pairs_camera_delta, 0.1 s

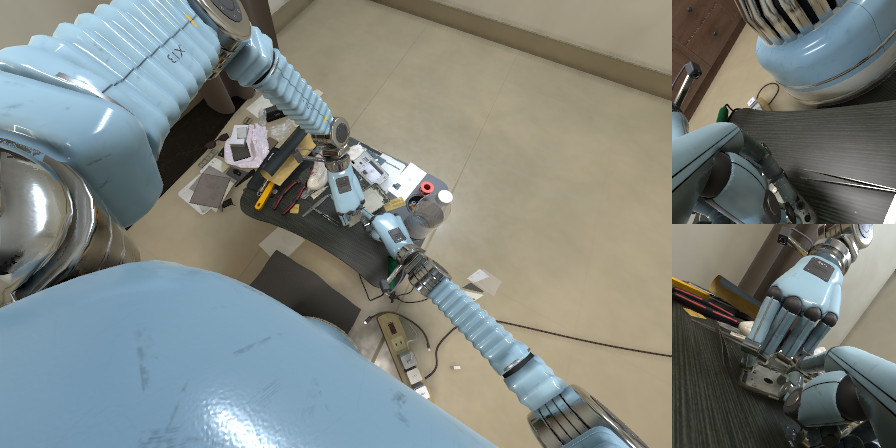R 103 15 695, -18 21 96, -35 -93 13, 0, tips 34 119 86, 31 167 127, 6 63 69, -9 58 62, -21 58 56. L 20 -42 692, -1 6 100, -31 -95 5, 0, tips 16 -75 126, 19 -105 127, 2 -69 81, -13 -63 72, -24 -60 62. Camera 925, 0 -36 -93

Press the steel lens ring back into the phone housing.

R: position x=+4 y=+10 z=+13 rotation rx=-3.6 ry=+2.3 rz=-0.2 thumb thumb_x=+0 thumb_y=+0 thumb_z=+1 index index_x=-3 index_y=-18 index_z=+9 middle middle_x=+0 middle_y=+0 middle_z=+0 ring ring_x=+0 ring_y=+0 ring_z=+1 little little_x=+1 little_y=+0 little_z=+0 | L: position x=+0 y=+2 z=+4 rotation rx=-0.1 ry=+0.0 rz=+0.0 grip=+1 thumb thumb_x=+0 thumb_y=+0 thumb_z=+0 index index_x=-1 index_y=+2 index_z=+0 middle middle_x=+0 middle_y=-1 middle_z=+1 ring ring_x=+0 ring_y=+0 ring_z=+0 little little_x=+1 little_y=+0 little_z=+0
